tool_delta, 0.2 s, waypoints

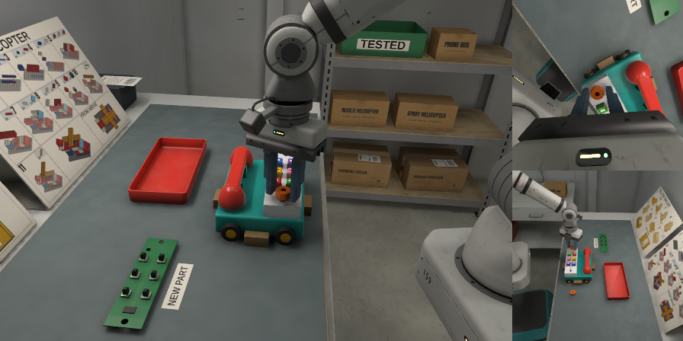R 50 361 579, 1 100 0, -87 1 50, 31. Camera 464, 1 49 87, 100 -2 0

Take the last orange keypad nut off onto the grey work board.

R500500500500499561500
